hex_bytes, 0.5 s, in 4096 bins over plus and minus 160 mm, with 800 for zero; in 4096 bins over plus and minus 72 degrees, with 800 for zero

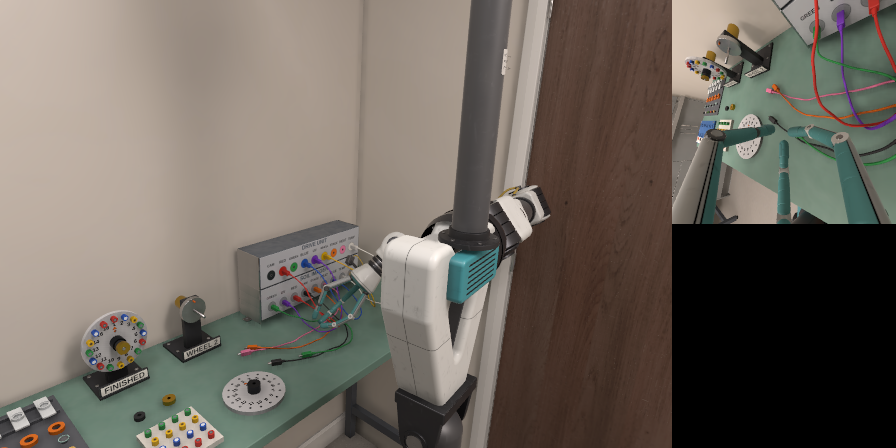R -29 617 1092, -71 68 -19, 66 74 16, 19, tips 0 -22 199, 11 7 200, -11 6 200. Base. Camera 716, 1 29 96, 100 -2 0

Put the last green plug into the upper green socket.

7CB9609638087BF7C8E3F800800800800800800800800800800800800
